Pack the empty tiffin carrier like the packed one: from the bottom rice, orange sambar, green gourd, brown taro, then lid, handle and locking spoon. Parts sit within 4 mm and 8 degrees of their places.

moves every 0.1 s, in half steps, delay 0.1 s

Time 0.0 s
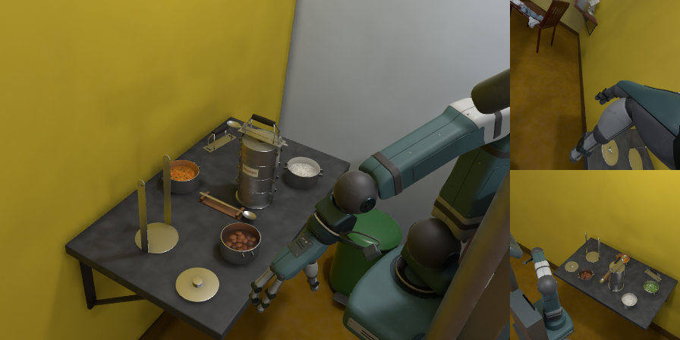C537 R531683402501600500410500457096t515488623i521606624m504606625e631604456

hold
R500496500
R500488500e500488500
R500474500e500474500
R500462500e500462500
R500454500e501458502
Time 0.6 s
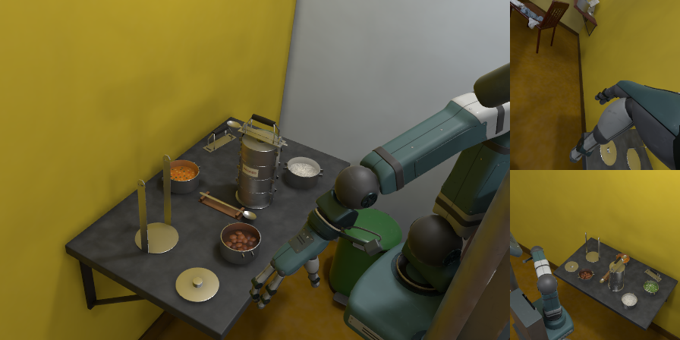C537 R531678402501600500410500457096t515488623i521606624m504606625e631600456

R500448500e503456501
R500448500e503456501
R500452500e501456502
R500456500e500456500
R500458500e500456500
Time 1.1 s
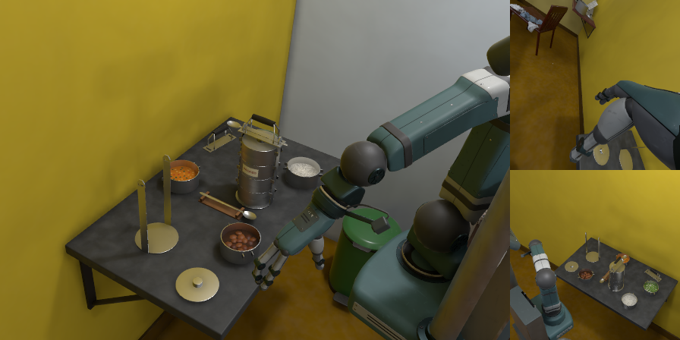C537 R531665402501600500410500457096t515488623i521606624m504606625e631588456

R501460502e500456500
R501456502e500456500
R500456500e500456500
R500456500e500456500
R500458500e500456500
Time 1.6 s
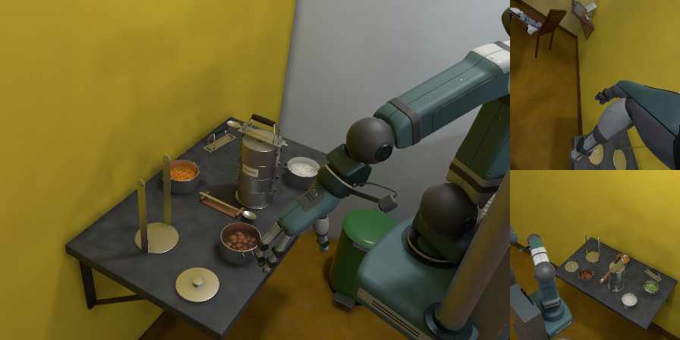C537 R531653402501600500410500457096t515488623i521606624m504606625e631577456

R500456500e500456500
R500456500e500456500
R500458500e500456500
R500462500e499456498
R500470500e496456498
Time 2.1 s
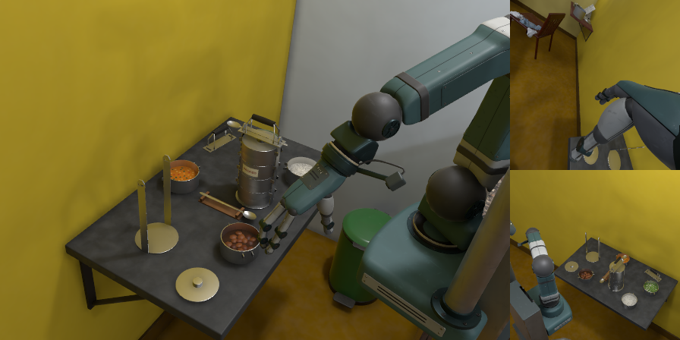C537 R531643402501600500410500457096t515488623i521606624m504606625e631565456

R500480500e497470499
hold
hold
hold
B505500507
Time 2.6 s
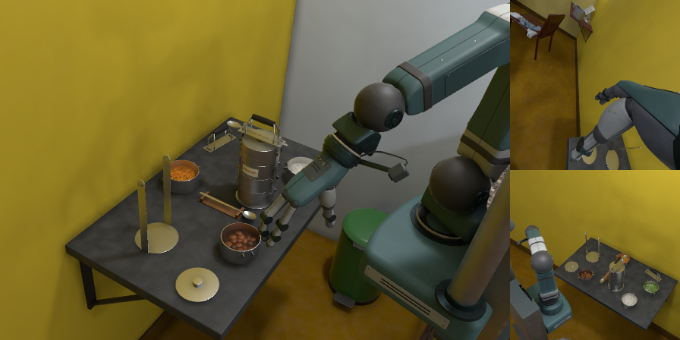C537 R531640402501600500410500457096t515488623i521606624m504606625e631562456

B515500520
R498500501 B528501537
B540502553
B548503564
R499500498 B553503569
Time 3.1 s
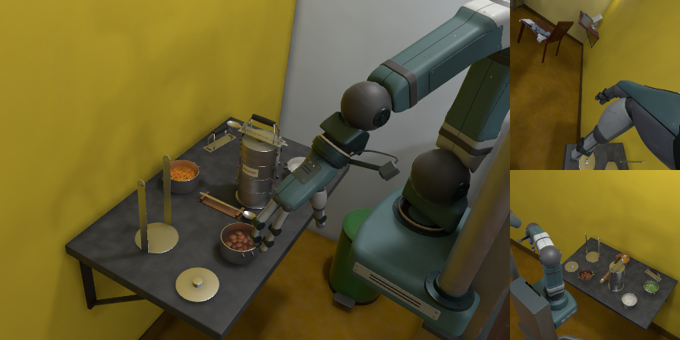C537 R524640398501600500419500442096t515488623i521606624m504606625e616562466

B555503571
B553503569
B548503564
B540502553
B529501537
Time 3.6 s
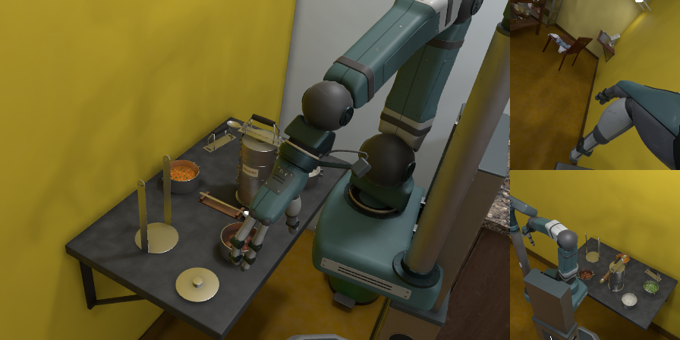C537 R516640391501600500432500426096t515488623i521606624m504606625e589562478

R503498501 B516501520
R503498501 B505501504
B499501491
B498501480
B498501469
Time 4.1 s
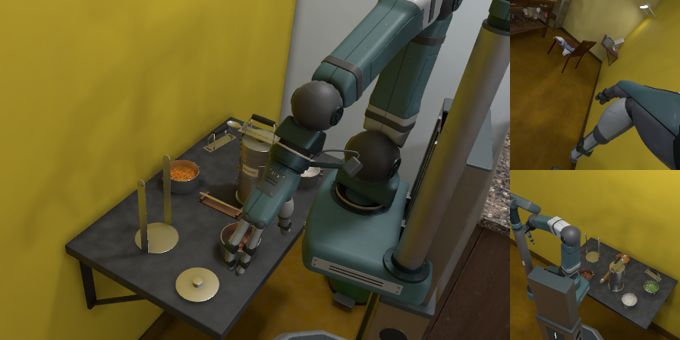C537 R514640392501600500433500426096t515488623i521606624m504606625e586562480

R497500502 B498501459
R499500503 B497501450
B497501443
B496501436
B496501429
